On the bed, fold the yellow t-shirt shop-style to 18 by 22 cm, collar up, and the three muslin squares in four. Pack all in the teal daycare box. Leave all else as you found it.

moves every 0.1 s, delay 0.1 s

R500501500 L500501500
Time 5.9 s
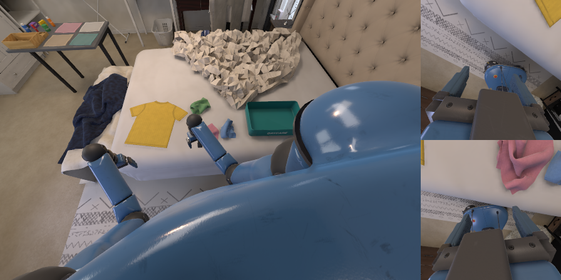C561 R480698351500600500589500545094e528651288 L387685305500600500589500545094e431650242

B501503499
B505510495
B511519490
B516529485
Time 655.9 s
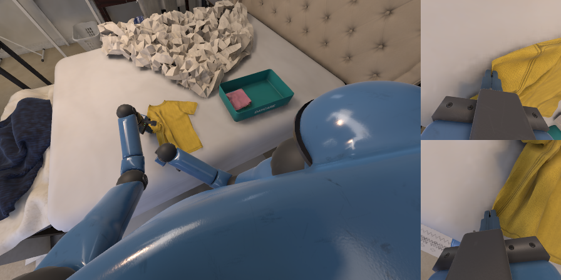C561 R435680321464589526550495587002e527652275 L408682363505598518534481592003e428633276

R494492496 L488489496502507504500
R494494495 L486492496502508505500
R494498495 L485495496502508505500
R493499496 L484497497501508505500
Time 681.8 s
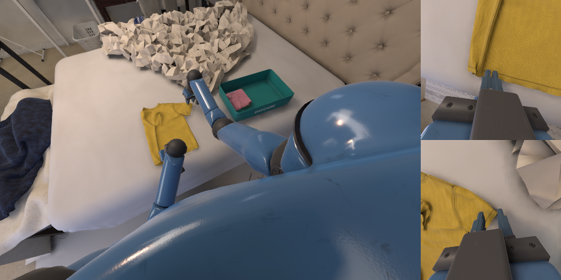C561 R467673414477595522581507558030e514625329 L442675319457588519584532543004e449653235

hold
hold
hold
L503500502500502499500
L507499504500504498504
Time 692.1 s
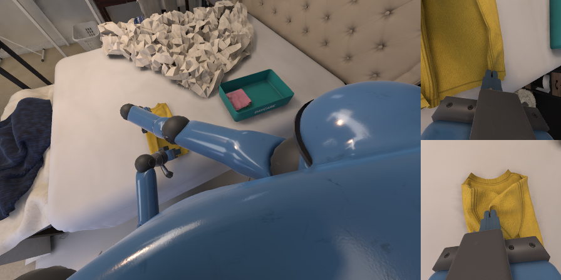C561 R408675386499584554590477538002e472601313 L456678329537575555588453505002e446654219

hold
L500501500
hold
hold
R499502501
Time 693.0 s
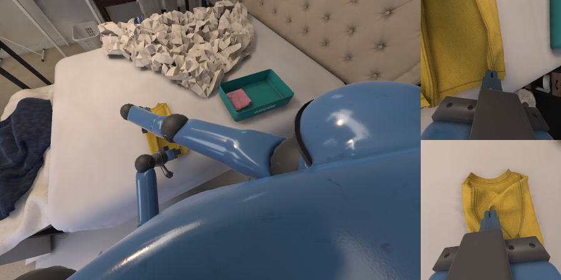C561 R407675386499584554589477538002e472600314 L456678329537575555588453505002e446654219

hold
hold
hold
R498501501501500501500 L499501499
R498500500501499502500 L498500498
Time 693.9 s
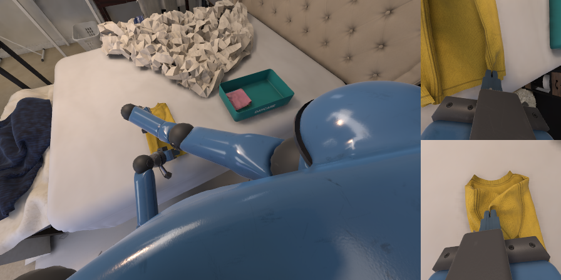C561 R406674386493583555590482539002e476610311 L455677327537575556588453505002e446654218

R494500497502498506500 L493501495
R495502497502499505500 L493502495
R495502498502499505500 L494503496500499500500
R494503498501499504500 L494503497
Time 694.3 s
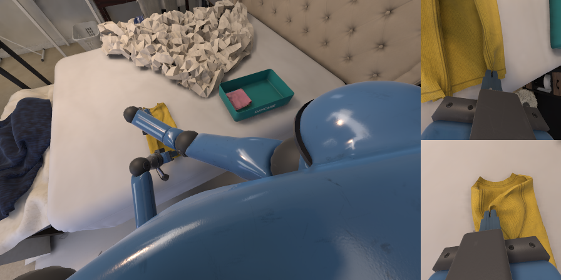C561 R404673384485580558591488540002e480617308 L452677325536574556589454504002e446654216

R496504499500499502500 L495502498501500501500
R497503499 L497502498
R499502500500500501500 L499502499500500500500
hold
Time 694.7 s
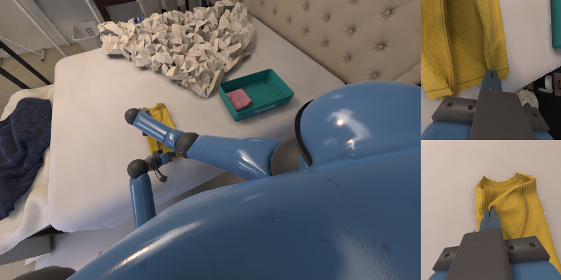C561 R402674384481579558590491542002e481618307 L450678324535574557589455504002e447654215

hold
R500501500
R500501500500500500512 L500501500500500500512
R501501500 L501500500
R502502501500500500514 L502500500500500500515
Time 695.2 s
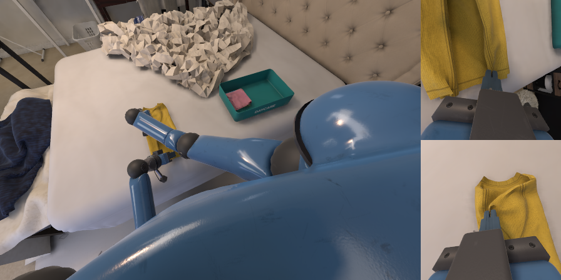C561 R402674384480579558590491542002e481619307 L450678324535574557589454505002e447654215

L502500499
L500500499
R495501498501500502500 L495501497
R491501496501499504500 L489501494
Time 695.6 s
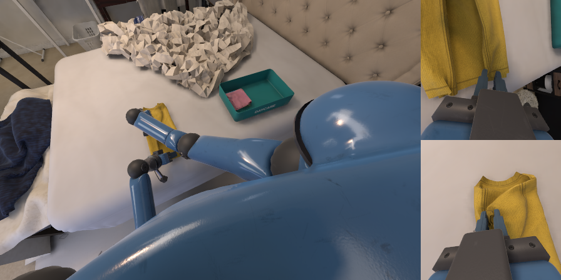C561 R403674384480579558590492542016e481619307 L450677324535574557589454505017e447653215

R488501494500498505500 L486501493500499502500
R487500493500498506500 L485500493500498504500
R488499493499498506503 L484498492500498506500
R489496493497497505506 L483495493499498507505
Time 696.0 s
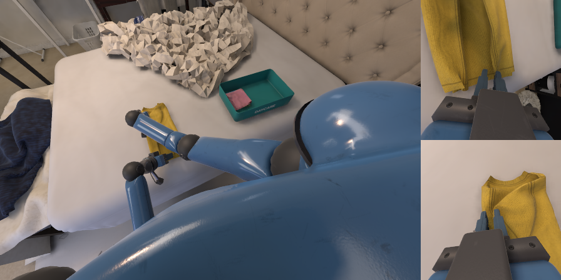C561 R398674382474577559590498544016e482620306 L445677321532575558590457506017e448653213

R492490494497496503500 L483490495499498509500
R496485496497495501504 L484483497499499511509
R504479500497493498500 L483478501499499511500
R512473506497490497504 L481475504498499510509
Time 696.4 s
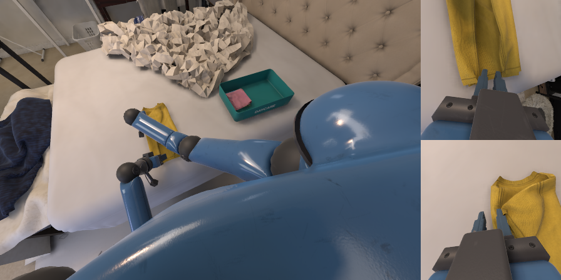C561 R395670379467578554587504549026e483621306 L437672319521579557595469508021e448653213

R522472510497488496500 L475473508498500510500
R530472511497488496500 L470472512499501511503
R534473514498487496500 L467472516500502510500
R536476516498487495503 L465473520500502508500
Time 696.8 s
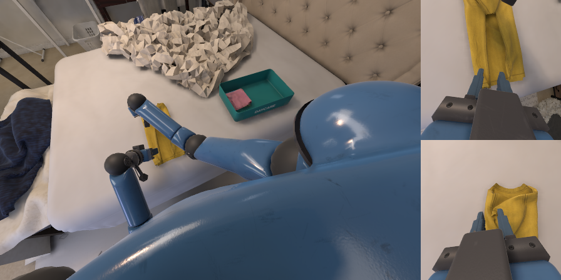C561 R404657382463582544578502562030e489625309 L426660322508583556598485509033e444654224

R538480518498487496500 L468475524500502507500
R540483520499487497500 L471478528500502507500
R540486521499488498500 L474483531500503506500
R538489520498489498500 L477486532500503504503
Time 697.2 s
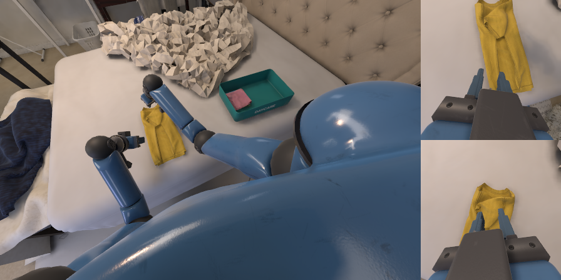C561 R420647390459585535564499577033e497627316 L412648333500583556600496505033e436651242

R531494516498491498500 L482491529
R523497512499494498500 L487496525
R513499506 L493499514
L498500504
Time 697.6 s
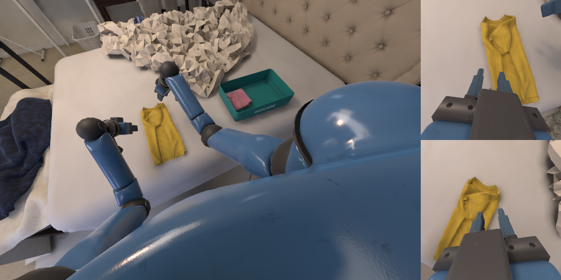C561 R434644397457586527553500585033e503626322 L404644345499583556600499503036e430646255

hold
hold
hold
hold
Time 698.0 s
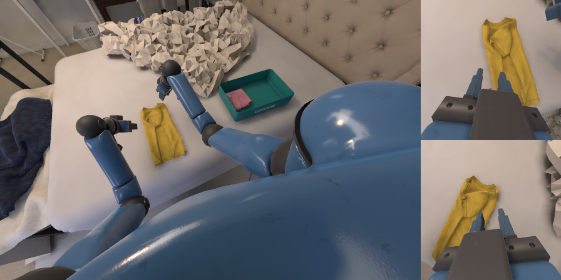C561 R435643397458587527553500585033e503626322 L403643347499583556600500503036e430645256

R499500502500499500500 L499500504501502501500
R497498504500498500500 L497498508501503501500
R495495506501496501500 L494495515501505500500
R494494507502494502503 L492494521501507500500
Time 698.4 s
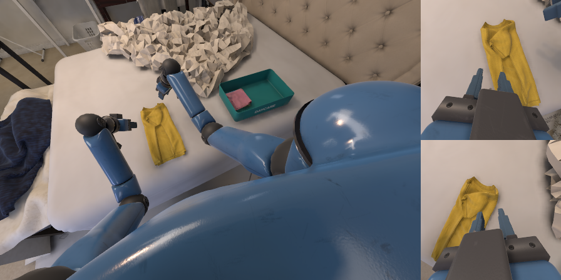C561 R434642399457586526551500586033e503625323 L403643349500582557600500499036e429645257

R493494509502493502500 L491493525501508501500
R491492510501493502500 L491492528501509502500
R490492510502493501500 L491491529502510501500
R490492510502493501500 L491492529502510501500
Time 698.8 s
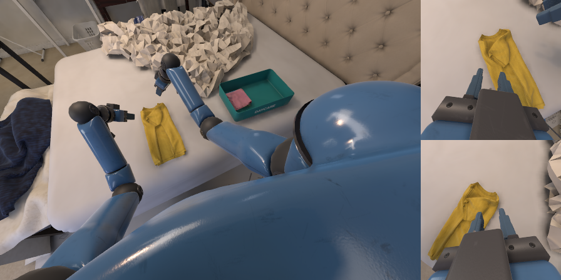C561 R431639402452584523541499591036e502621327 L399639361506582557599502486036e424639266

R490493510502493502500 L491493529501509501500
R490494510502493502500 L492493529501509501500
R490494510502493502500 L492493530502509501500
R489494510502493502500 L493494530502508501500
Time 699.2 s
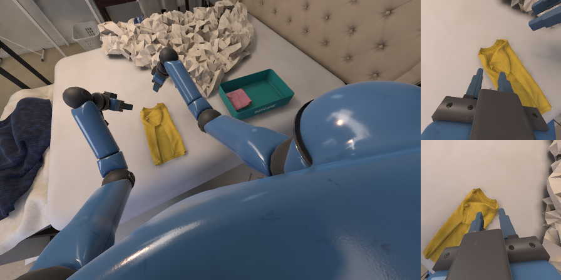C561 R426636407448583520531497595036e500614331 L395636374514581557596503472036e418630276

R489495510502493502500 L493494530502508501500
R489495509502493502500 L494495530502508501500
R489495509501494502500 L494495530502508501500
R489496509501494501500 L495495530501508501500
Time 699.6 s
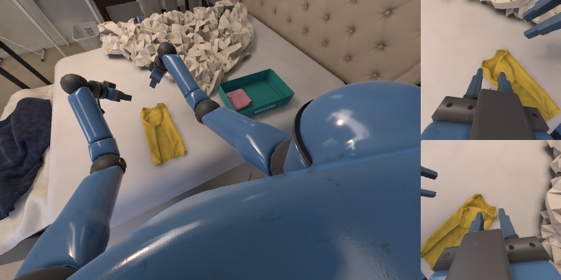C561 R422633411443581516521495598036e498606336 L392633387520580557591505460036e414618286

R489497509502494501500 L496496528501507501500
R490497508502495501500 L497497525501506501500
R493498505501497501500 L497499518501505501500
R496499503501498501500 L498499511501503501500
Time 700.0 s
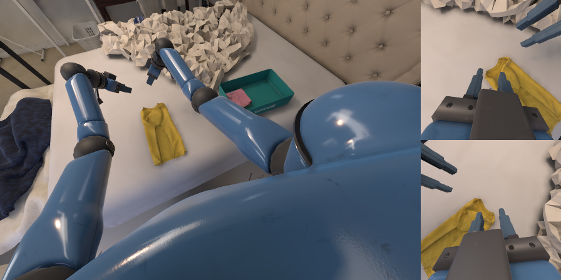C561 R417631415441580513513493599036e495596340 L390631399526579556587507450036e410602295

L500500505
hold
L500501500
hold
hold
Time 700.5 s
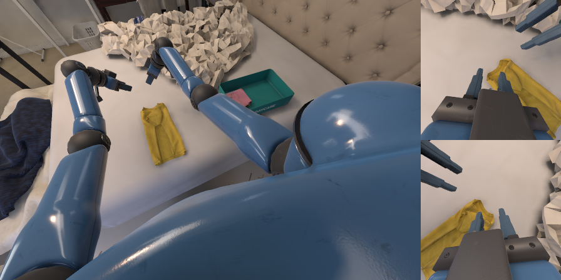C561 R416631416440579513512493599036e495593341 L390631401526579556586508449036e409597297

hold
R500500500
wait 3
R500502499 L500502500
R500506499e500503501 L500507500e500504500
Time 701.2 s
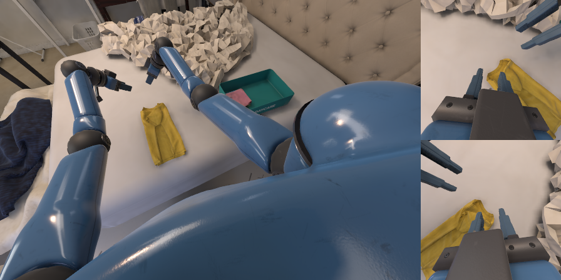C561 R416631416440579513512493599036e495593341 L390631401526579556586508449036e409597297

R500513500e500510501 L500513500e500512500
R500519500e500516501 L500520500e500518500
R500524501e500518501 L500524500e500519500
R500525500e500518501 L500525500e500519500
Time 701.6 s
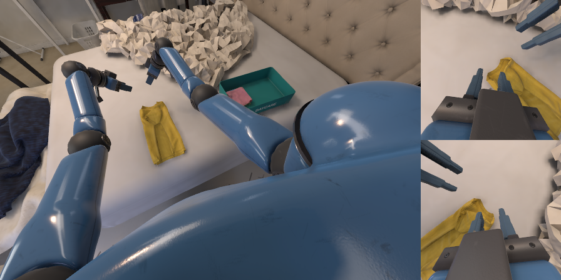C561 R416632415440579513512493599036e495593341 L390631401526579556586508449036e409597297

R500523500e500518501 L500523500e500518500
R500520500e500517501 L500520500e500518501
R500518500e500517501 L500518500e500518501
R500519500e500518501 L500519500e500518501
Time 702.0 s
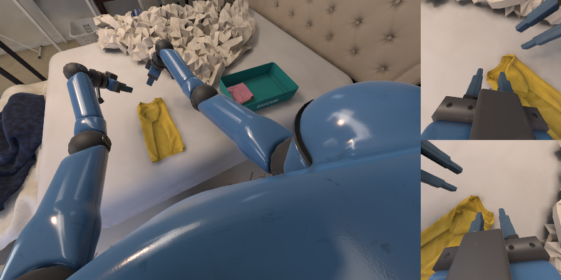C561 R416633416440579513512493599036e495594341 L390633401526579556586508449036e409598297

R500520500e500518501 L500520500e500519501
R500521500e500518501 L500521500e500519500
R500521500e500518501 L500521500e500518500
R500520500e500518501 L500520500e500518501
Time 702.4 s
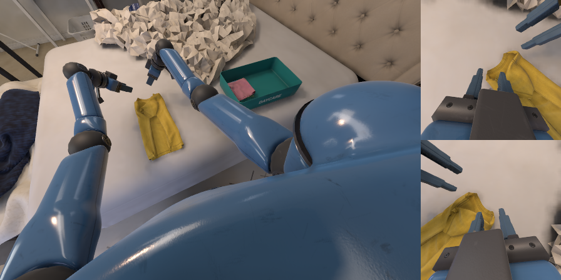C561 R416633416440579513512493599036e495593341 L390633401526579556586508449036e409598297

R500520499e500518501 L500520500e500519501
R500519500e500518501 L500519500e500518500
R500520500e500518501 L500520500e500519500
R500519500e500518501 L500519500e500519501
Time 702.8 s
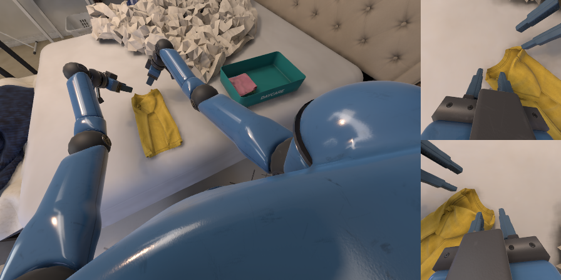C561 R416633415440579513512493599036e495594341 L390633401526579556586508449036e409598297

R500516500e500517501 L500516500e500518501
R500510500e500511501 L500509500e499511501
hold
hold
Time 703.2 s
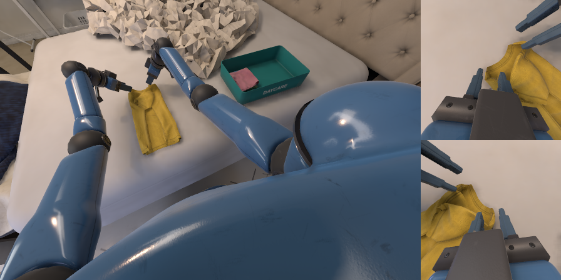C561 R416631415440579513512493599036e495593341 L390631401526579556586508449036e409597297

hold
hold
R500502500
L500502500500500500503
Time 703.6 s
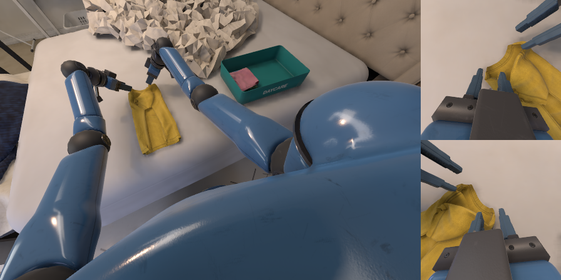C561 R416631416440579513512493599036e495593341 L390631401526579556586508449036e409597297

R500502500 L500503500
R500504499500500500503 L500505500
R500507499 L499507501
R500509500 L499509501500500500506
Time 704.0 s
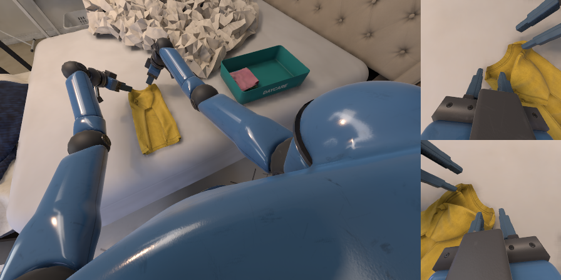C561 R416632415440579513512493599036e495594341 L390632401526579556586508449036e409597297

R500510500 L499511501
R500510500 L499512500
R500511500 L499511500
R500511500 L500511500
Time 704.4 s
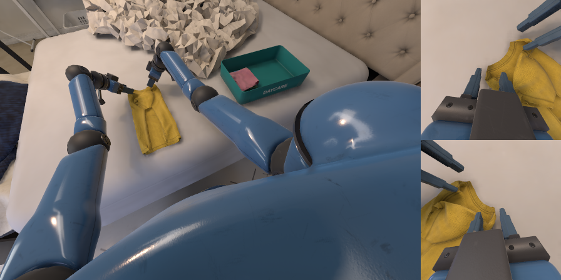C561 R416636415440579513512493599039e495594341 L390636402526579556586508449042e409597297

R500510499 L500510500
R500509500 L500509500
R500507500 L500507500
R500504500 L500504500
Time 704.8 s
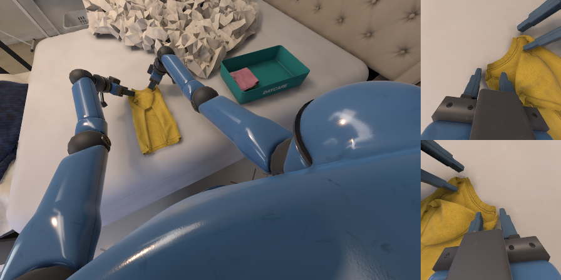C561 R416640415440579513512493599039e495595340 L390640402526579556586508449042e409598297

hold
hold
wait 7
R499503500 L500503501
hold
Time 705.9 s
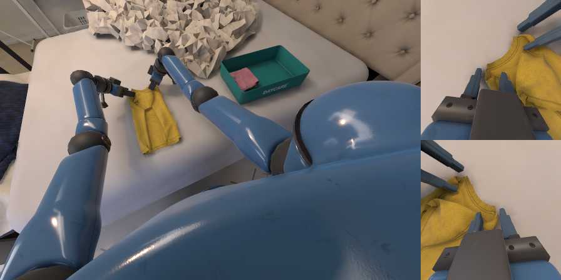C561 R416641415440579513512493599039e495595341 L390641402526579556586508449042e409598297

R499503500 L500503501
R498504501 L500504502
hold
hold
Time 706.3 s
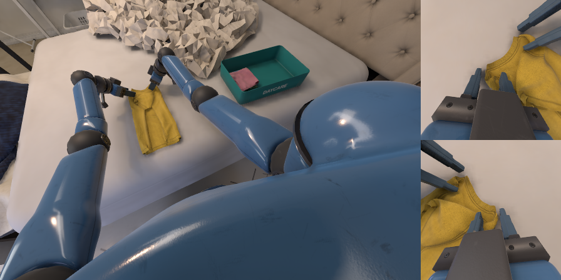C561 R416641416440579513512493599039e495594341 L389641402526579556586508449042e409597298

R498505501 L501504502
hold
hold
hold
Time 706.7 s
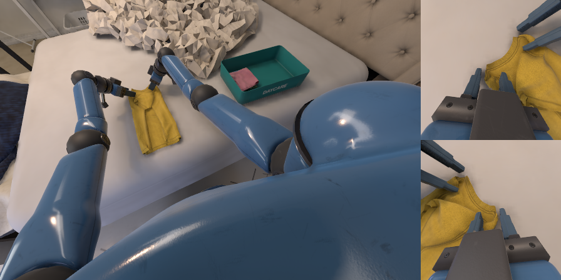C561 R416641416440579513512493599039e495593341 L390641402526579556586508449042e409597298

hold
R498505500500500500500
hold
L500505502
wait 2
R498505501
hold
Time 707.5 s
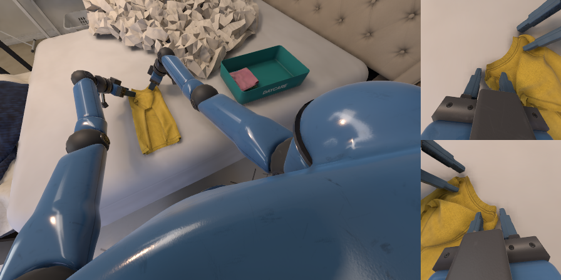C561 R416641416440579513512493599039e495593341 L389641402526579556586508449042e408596298

hold
hold
hold
R498506501499499500500 L501505502500501500500
R498506500498498500500 L501505502499501499500
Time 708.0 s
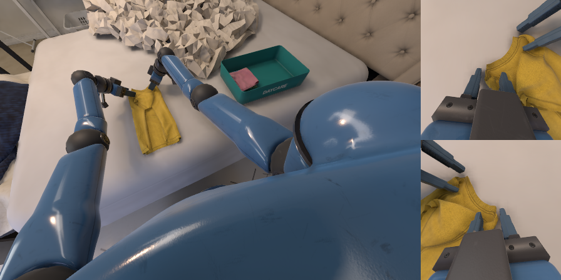C561 R416641416440579512511493599039e495593342 L389641402526579556586508449042e408596298

R498506500498498500494 L501505501498502498494
R498505499497498500500 L502505501498502497500
R499505498497498500489 L503505501499502497489
R499505498 L503505500499502497500
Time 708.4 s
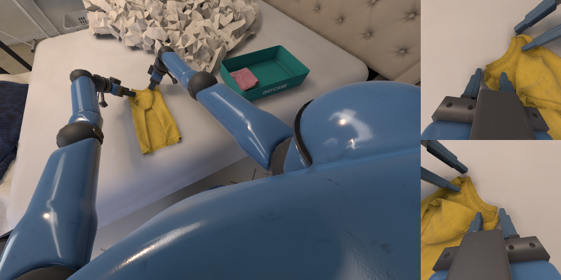C561 R416641415439579507508497600039e494583344 L390641402530579553584504446042e407590299

L502505499498502498500
L500505500499501500497
L500505501499501500490
L499504501
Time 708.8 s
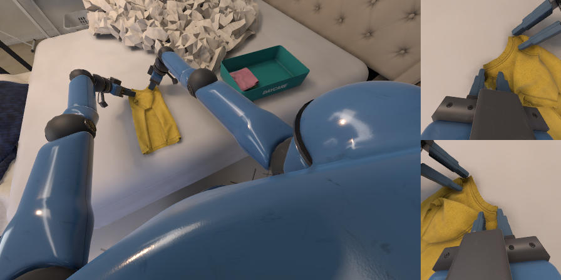C561 R415641414439579506508498600028e493581345 L391642402534579551583501444022e406583301

L498504501500500500509
hold
hold
Le500494501
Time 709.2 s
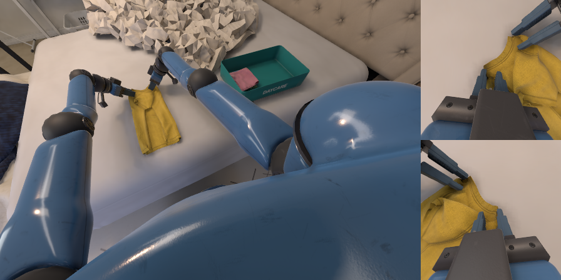C561 R415641414439579506508498600028e493581345 L391641402534579551583501444021e406581301

hold
hold
R500505502500500499497 L500504501499500500490
L500505501500500501500
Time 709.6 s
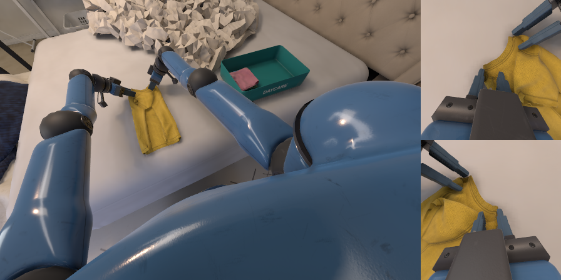C561 R415641414439579506508498600028e493581345 L391641402534579552583501444030e406580302

R500505501501501500490 L500505501500500501490
R500505501e502523495 L501506501e500475505
R499506500501501499496 L500506502500499501490
R499506499 L501506502
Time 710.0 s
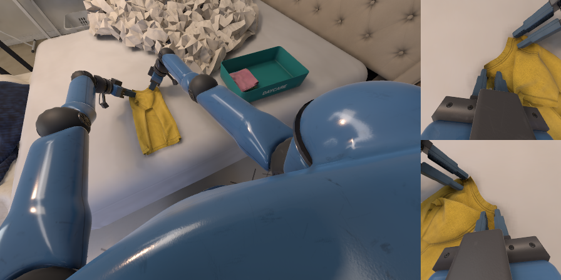C561 R415641414439579507508498600015e494585344 L391642402533579552583502445020e406577302

R498506499
hold
R499506500
hold
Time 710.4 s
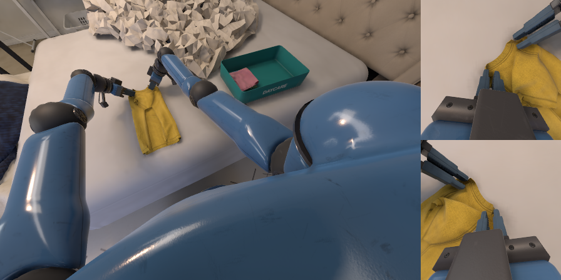C561 R415641414440579508509497600015e494590342 L392642402532579552583502445011e406574303

hold
R499506500500500500500
hold
hold
hold
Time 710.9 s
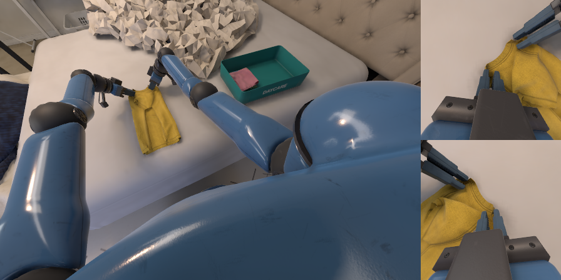C561 R415641414439579508509497600014e494591342 L392642402532579552583502445011e406574303

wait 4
R499506500500500499497
L499506501500500500497
R499506499501501500493 L499506501500500500490
R499506498502501500500
R499506498501501499493
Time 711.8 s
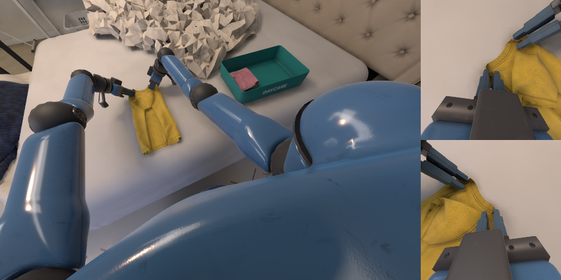C561 R415641414439579510510495599014e495594341 L392642402533579552583502445011e406573303

R499506499
R499506499
R499506499500500500500
hold
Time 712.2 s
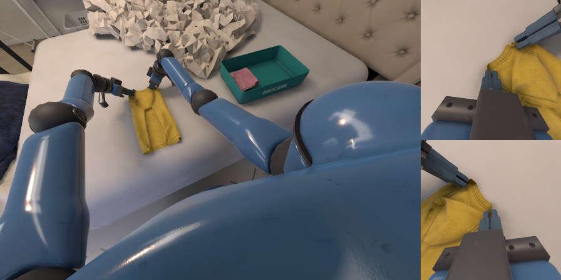C561 R415641413440579511511494599006e495597340 L392642402533579552583502445003e406573303

hold
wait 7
R499502501500500500500
hold
hold
